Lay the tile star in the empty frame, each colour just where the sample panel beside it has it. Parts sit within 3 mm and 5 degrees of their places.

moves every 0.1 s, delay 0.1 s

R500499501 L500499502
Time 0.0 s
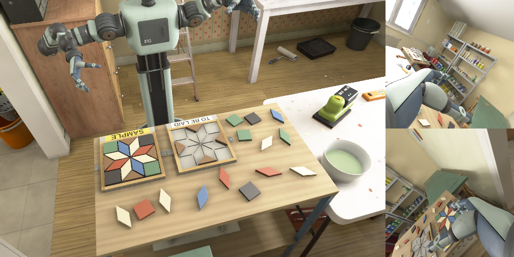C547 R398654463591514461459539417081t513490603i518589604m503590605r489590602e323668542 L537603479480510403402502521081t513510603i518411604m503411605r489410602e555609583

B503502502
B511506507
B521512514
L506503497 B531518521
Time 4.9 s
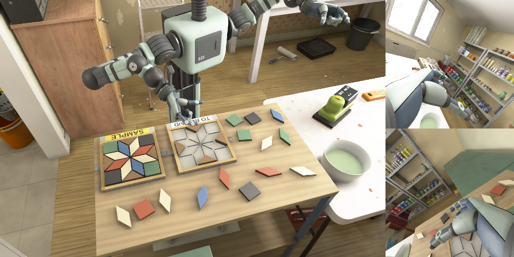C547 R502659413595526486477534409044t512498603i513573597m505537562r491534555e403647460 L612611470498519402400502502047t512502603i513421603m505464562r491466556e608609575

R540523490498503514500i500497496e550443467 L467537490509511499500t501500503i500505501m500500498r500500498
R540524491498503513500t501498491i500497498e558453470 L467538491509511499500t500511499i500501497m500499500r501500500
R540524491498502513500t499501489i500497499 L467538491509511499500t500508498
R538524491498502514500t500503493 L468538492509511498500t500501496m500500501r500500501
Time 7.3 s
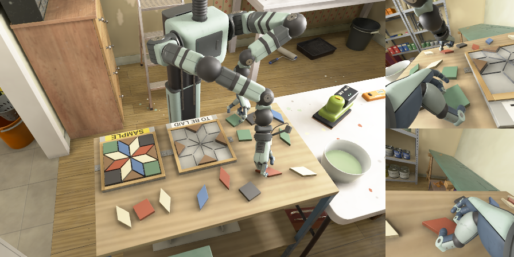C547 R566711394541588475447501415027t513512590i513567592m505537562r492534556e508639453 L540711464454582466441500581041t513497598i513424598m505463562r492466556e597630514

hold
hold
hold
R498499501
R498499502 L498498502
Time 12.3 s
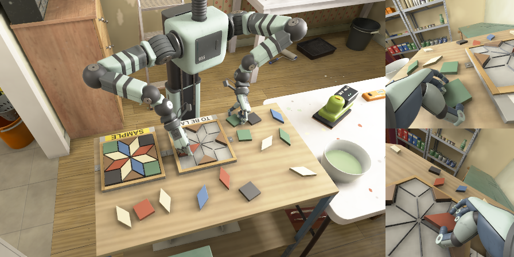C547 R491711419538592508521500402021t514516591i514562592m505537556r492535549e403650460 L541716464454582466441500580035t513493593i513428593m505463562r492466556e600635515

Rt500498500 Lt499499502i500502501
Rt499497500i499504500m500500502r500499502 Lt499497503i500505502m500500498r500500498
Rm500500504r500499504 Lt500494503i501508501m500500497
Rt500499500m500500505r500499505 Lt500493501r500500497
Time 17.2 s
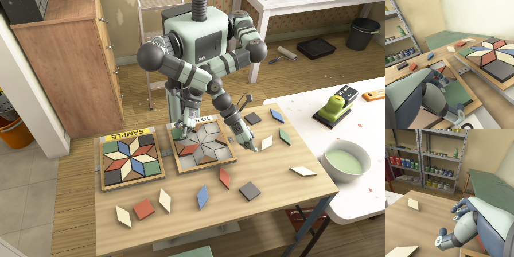C547 R551690409563578504506500400027t513513591i513567591m505537562r492534555e460619441 L479711441448584487475500597037t513495597i512426597m505464559r492465552e557646493

Lr500501503
hold
L501499502m500500501r500500501
hold
L501499502
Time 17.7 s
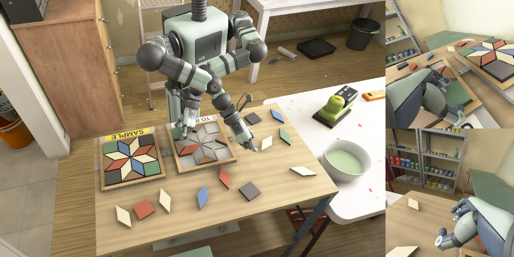C547 R551690409563578504506500400027t513513591i513567591m505537562r492534555e460619441 L479711441448584487475500597039t513496596i512426597m505464562r492466555e558646493

hold
hold
R512502498 L506493503t500501501i500499501
R525505495 L513486506500499500500i500498501
R538508492 L525485510500497500500t500501501i500499501
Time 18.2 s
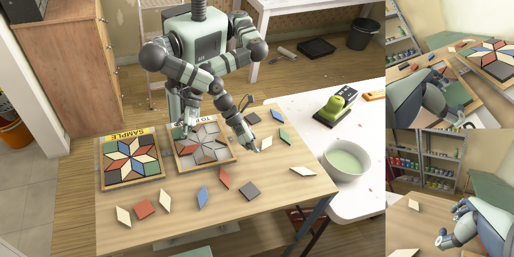C547 R556691407563578504506500400027t513513591i513567591m505537562r492534555e466620441 L482709442448584487475500597040t513497597i512425598m505464562r492466555e560644493

R545510490500499499500 L536487513500496501500
R547511489 L545489516500495501500
R546512489 L549492518500495500500e543494517
R544513489499500499500 L550495519499496500500e546498521
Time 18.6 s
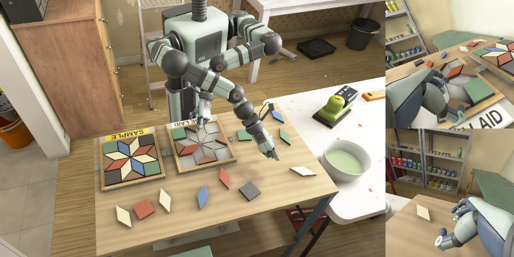C547 R576697401563577505507501400027t513513591i513567591m505537562r492534555e484628442 L500704447448584483468499595041t513497597i512425598m505464562r492466555e576640498

R544515489 L552497519499496500500e548500526
R543517489499499499500 L552499519500495500500e546500530
R540520490 L552500518500495501500e545503534
R528521493500500498500 L551501518500495501500e544505539
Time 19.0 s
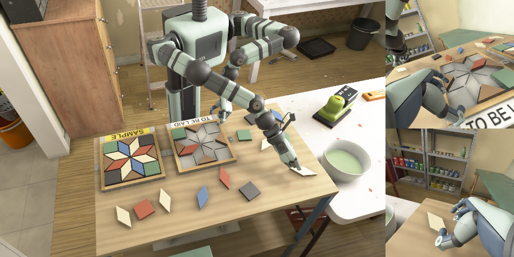C547 R595705396564577505508500400027t513513591i513567591m505537562r492534555e503642448 L523703455449583479461500592041t513497597i512425598m505464562r492466555e596640510

R517519497500500498500 L552502519500496500500e542507544
R506510499 L550504518500496500500e539512549
R500502500 L549505518499495500500
L547507517499495500500
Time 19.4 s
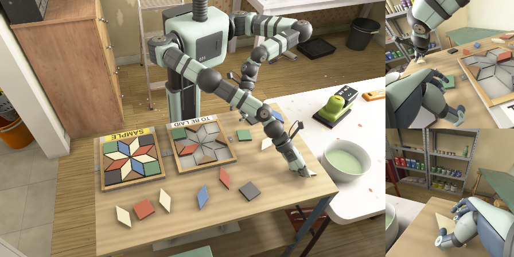C547 R600710394565576506508500400027t513513591i513567591m505537562r492534555e509651452 L546705462450583475455500589041t513497597i512425598m505464562r492466555e613644531

L543509515500496501500
L534513512500496501500
L523513508500496500500
L511509504
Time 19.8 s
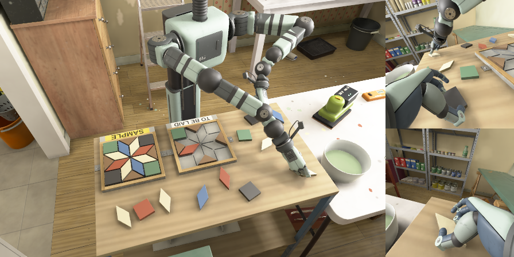C547 R600710395565576505508500400027t513513591i513567591m505537562r492534555e509651452 L561710467450582472450499586041t513497597i512425598m505464562r492466555e621649548

hold
hold
hold
hold
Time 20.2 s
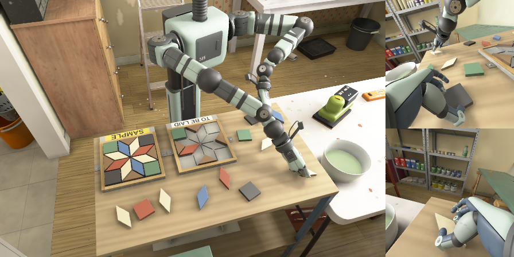C547 R600710394565576505508500400027t513513591i513567591m505537562r492534555e509651452 L562711467450582472449499586041t513497597i512425598m505464562r492466555e621650549

hold
R497499502 L498499499
R496499502 L497499499
L497499499
hold
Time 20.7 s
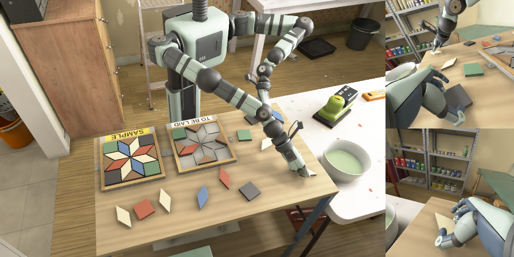C547 R599710395565576505508500400027t513513591i513567591m505537562r492534555e508650451 L562711467450582472449499586041t513497597i512425598m505464562r492466555e621650548

hold
hold
R498506500
R498512500499500500500
R498512500
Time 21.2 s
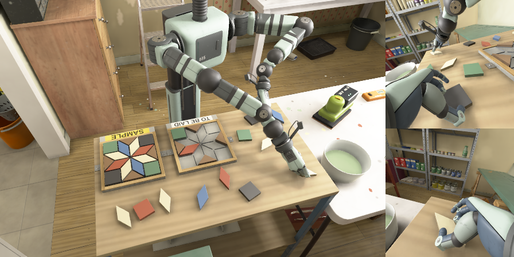C547 R599712394565576505508500400027t513513591i513567591m505537562r492534555e509653452 L562711467450582472449499586041t513497597i512425598m505464562r492466555e621650548

R498508500t500502499i500499500
Rt500505499i500495500
R497500502t500505500
R497500502t500499500i501495500
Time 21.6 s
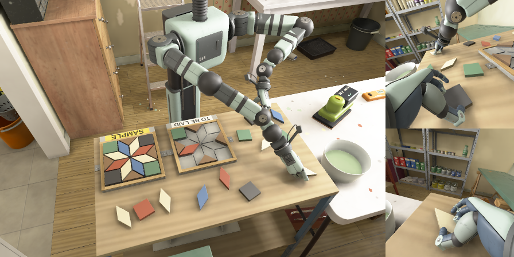C547 R600715394565576505508499400023t513515590i513564591m505537562r492534555e509655452 L562711467450582472449499586041t513497597i512425598m505464562r492466555e621650548

Ri500499500
Rt499501500i500498500m500500499
R498500501i500497499m500500497r500500498
Rt500504499i500496499
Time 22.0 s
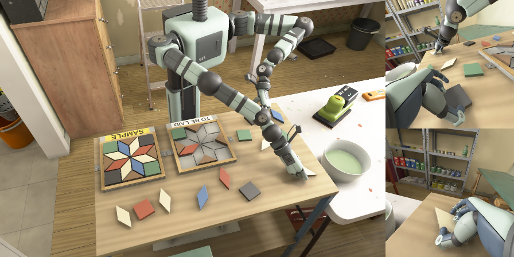C547 R599715394565576505508499400022t513515591i514561591m505537561r492534555e509655452 L562711467450582472449499586041t513497597i512425598m505464562r492466555e621650548

R497499501t501504499m500500497r500500498
R494492503500502500500t501505499i501495499m500500497r500500498
R489485505500506501500t500506499i501494499r500500498
R478480510501511501500t500503499i501496499m500500497r500500498
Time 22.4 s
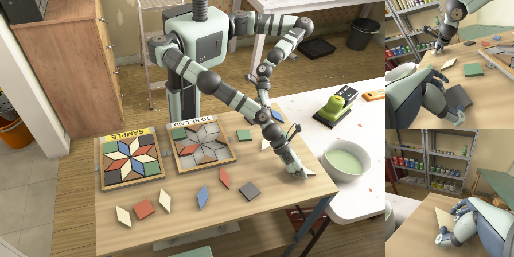C547 R598713395564576502504500400021t514516591i514562592m505537557r492534552e508650451 L562711466450582472449499586041t513497597i512425598m505464562r492466555e621650548

R467480516501516501500r500500498
R459482521500518501500m500500499r500501498
R454486523500519502500t500504499i500495499
R451489524500519502500m500501499r500501499e486485494
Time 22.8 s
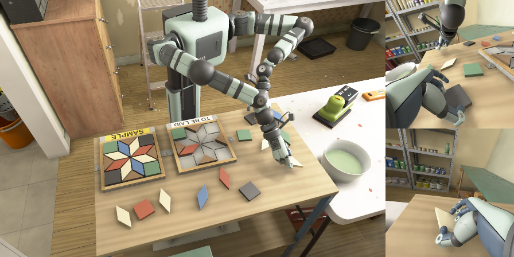C547 R582706403562577487479500402021t514516591i514562592m505537555r492535550e499636447 L562711467450582472449499586041t513497597i512425598m505464562r492466555e621650548

R451492523501519502500t500505499i501494498r500501498e490490496
R452494523501518502500t500506498i501493497m500501498e498487503
R452495524500519502500i501492497e506481511
R452496524501519502500r500501499e510476517
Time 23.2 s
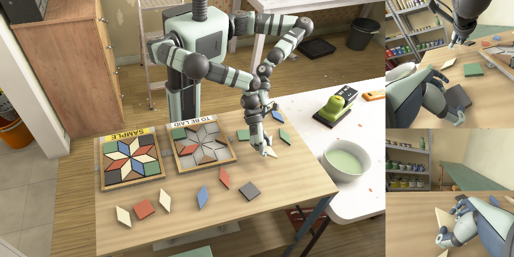C547 R561703413555579472454500411022t514516591i514562592m505538553r492536548e497629448 L562711466450582472449499586041t513497597i512425598m505464562r492466555e621650548

R451496524501519501500e512473521
R450498524501520501500e513474524
R450499523501520502500e513476526
R450500523501520502500e511478526
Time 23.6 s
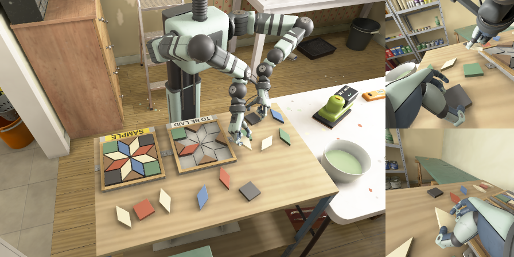C547 R541702424544580459431501427022t514516591i514562592m505538553r491537547e502617457 L562711467450582472449499586041t513497597i512425598m505464562r492466555e621650548

R451501523501520501500e510480527
R451502523501520501500e510482528
R451503523502520502500e509483528
R452504523502520501500e507489520
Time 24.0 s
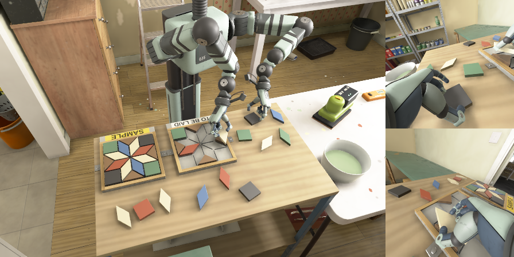C547 R520703434530581450414501450022t514516591i514562592m505538553r491537547e506609469 L562711467450582472449499586041t513497597i512425598m505464562r492466555e621650548

R456506521502519501500e503497506
R465508516501517501500e501504497
R475509512501514501500i501494498m500500499
R486506507501509501500t499505499
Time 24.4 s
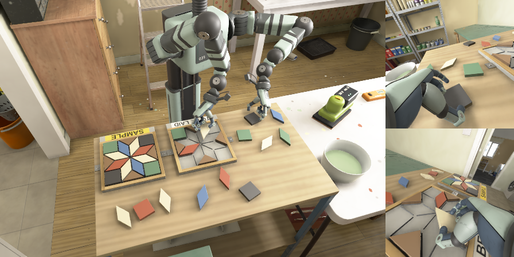C547 R504706441516582446404501472022t514516591i514562592m505538553r491537547e507609470 L562711466450582472449499586041t513497597i512425598m505464562r492466555e621650548

Rt499502499i501496498m500499500
Rm500499502r500499501
Rm500499503r500499502
Ri500496499
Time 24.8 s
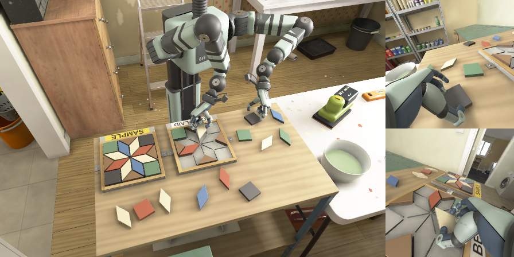C547 R503707442514583446403501475021t513516591i514562591m505537554r492536548e507610470 L562711467450582472449499586041t513497597i512425598m505464562r492466555e621650548

hold
R499500499
R499501499
hold
